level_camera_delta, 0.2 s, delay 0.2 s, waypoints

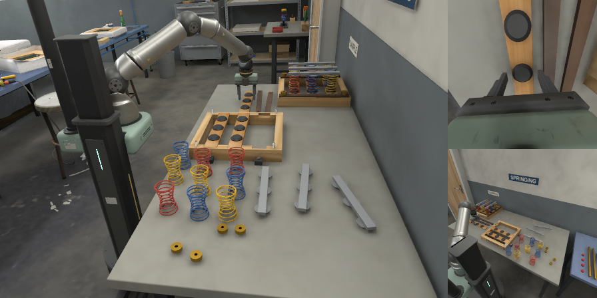R 81 594 1624, 0 100 0, 99 0 -17, 65. Base. Camera 628, -3 48 88, 100 6 0

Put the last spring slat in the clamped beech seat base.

R500510499500499500500
